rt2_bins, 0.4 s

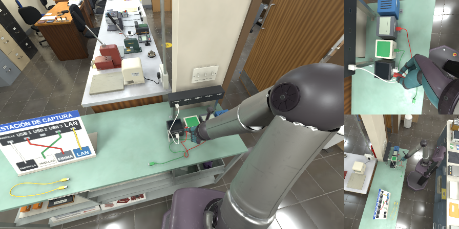R 447 148 1035, 39 73 -56, 17 -65 -74, 0, tips 16 36 124, 16 54 125, 6 45 63, -10 43 56, -22 42 51. Base. Camera 17 166 1685, 63 10 -77, 16 -99 0

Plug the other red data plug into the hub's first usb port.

0 193 118 126 214 162 146 255 129 128 128 128 128 129 128 128 128 128 128 128 128 128 128 128 128 128
